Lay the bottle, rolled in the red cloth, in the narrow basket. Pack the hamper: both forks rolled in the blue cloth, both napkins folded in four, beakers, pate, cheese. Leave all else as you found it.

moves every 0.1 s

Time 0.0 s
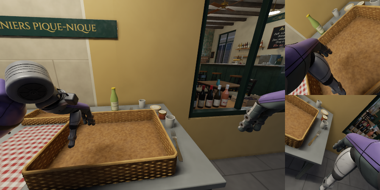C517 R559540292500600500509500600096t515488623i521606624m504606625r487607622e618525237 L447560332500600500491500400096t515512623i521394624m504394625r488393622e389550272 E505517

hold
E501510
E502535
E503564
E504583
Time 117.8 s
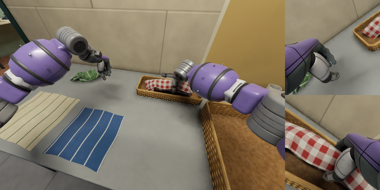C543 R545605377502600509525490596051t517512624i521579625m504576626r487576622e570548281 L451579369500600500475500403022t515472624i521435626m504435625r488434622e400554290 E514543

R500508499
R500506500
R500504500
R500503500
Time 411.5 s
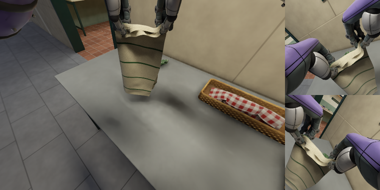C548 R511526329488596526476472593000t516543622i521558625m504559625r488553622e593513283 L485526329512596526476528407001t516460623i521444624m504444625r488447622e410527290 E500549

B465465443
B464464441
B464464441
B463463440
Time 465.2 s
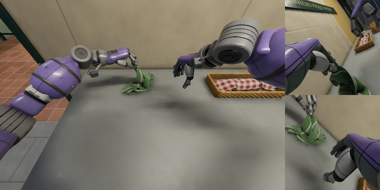C548 R537575335499600503473497596055t515512624i521582625m504582625r488583622e608533270 L488577362557578526429563468000t516455625i522445627m503448627r487453622e409566279 E500549

L498480492499499501500e487485499
L498480492498498502500
L498479491499498502500
L499479490499498502500
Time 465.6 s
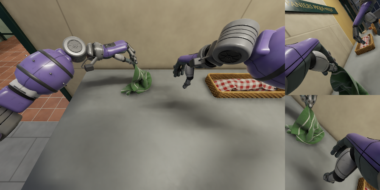C548 R537575335499600503473497596055t515512624i521582625m504582625r488583622e608533270 L487568358555579526428561466000t516455625i522445627m503448627r487453622e404560279 E500549

L499478490499498502500
L498478491499498502500
L498479491499498502500
L498479490499498502500
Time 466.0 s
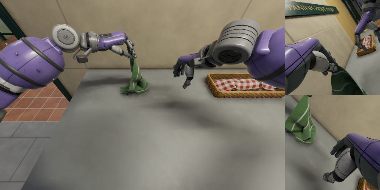C548 R537575335499600503473497596055t515512624i521582625m504582625r488583622e608533270 L486559354552581527428558462000t517455625i522445627m503448627r487453622e399554278 E500549

L498479490499498502500
L499478490499497502500
L499477489499497502500
L499477489499498502500e493482499
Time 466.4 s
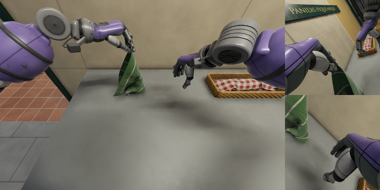C548 R537575335499600503473497596055t515512624i521582625m504582625r488583622e608533270 L485551350548583528428556459000t517455625i522444627m503448627r487453622e396547277 E500549

L499478489498498502500t500483494
L499477488498498502500
L499477487499497501500
L499477487499497501500
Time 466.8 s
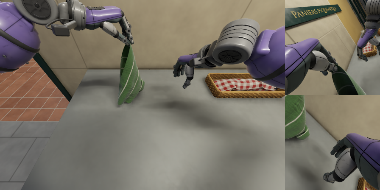C548 R537575335499600503473497596055t515512624i521582625m504582625r488583622e608533270 L485540344545585527428553455000t517454625i522444627m503448627r487453622e394541277 E500549

L499477487499498502500
L499476487499498502500
L499476488499497502500
L499476488499497502500
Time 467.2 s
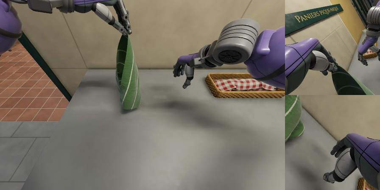C548 R537575335499600503473497596055t515512624i521582625m504582625r488583622e608533270 L484530339541587528428550451000t517454625i522444627m503448627r487453622e393535277 E500549

L500478488499498502500
L500488492499499501500
L500496497
hold
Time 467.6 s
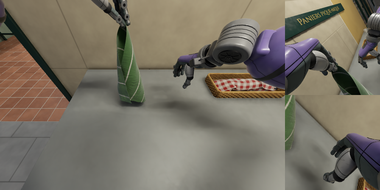C548 R537575335499600503473497596055t515512624i521582625m504582625r488583622e608533270 L484524335539588528429548449000t517454625i522444627m503448627r487453622e393531277 E500549

hold
hold
hold
hold
